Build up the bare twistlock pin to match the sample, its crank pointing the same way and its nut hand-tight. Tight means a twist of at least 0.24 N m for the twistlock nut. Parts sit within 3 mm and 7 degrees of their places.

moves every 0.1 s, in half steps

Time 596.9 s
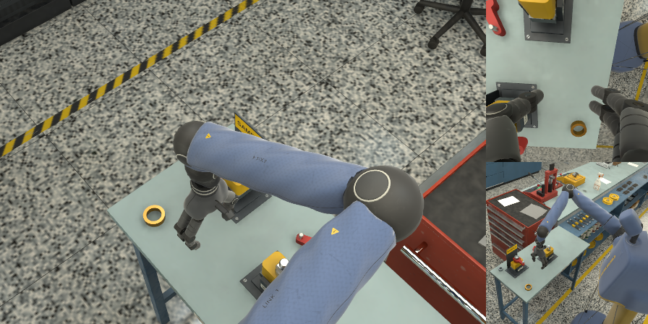C557 R474849433500600498425499433085t500446677i515553678m485553678e550714369

R401512556
R401512556
R403516555
R405522554e419528564
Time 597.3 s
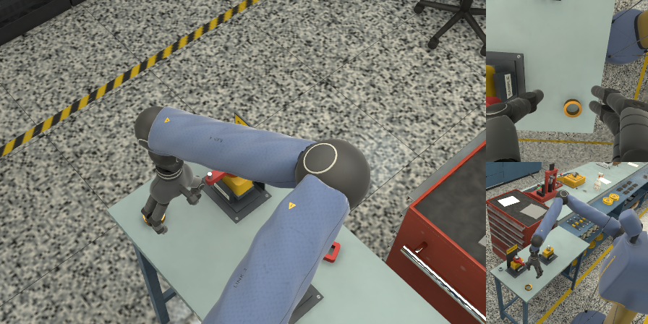C557 R455852444500600498425499433085t500446677i515553678m485553678e532719385

R409528553e421526557
R422540544
R440548533
R466546519504500500500
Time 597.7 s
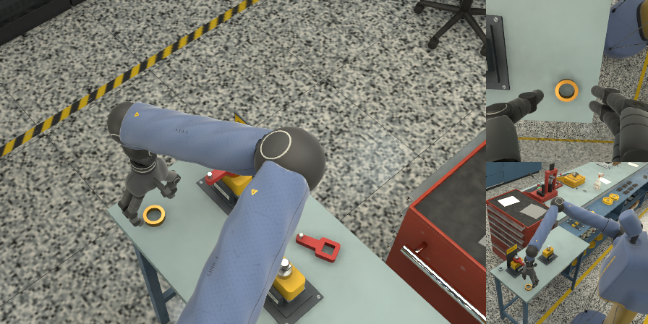C557 R438862455500600498425499433085t500446677i515553678m485553678e516726396

R489540506
R499522498
hold
hold
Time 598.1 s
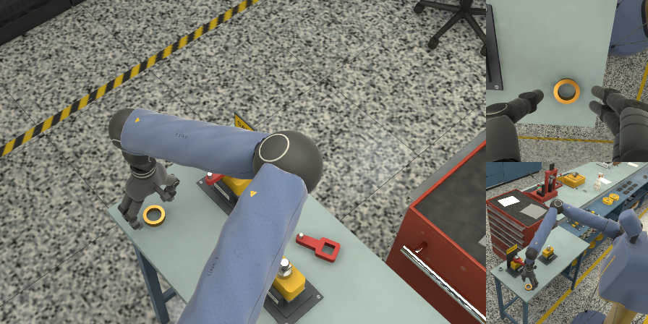C557 R438866455500600500425500433085t500446677i515553678m485553678e516730397

R496508501t500504500i500496500m500496500
R497520503t500505500i500495500m500495500
R497528503499500498500t500505500i500495500m500495500
R498528501t500505500i500495500m500495500
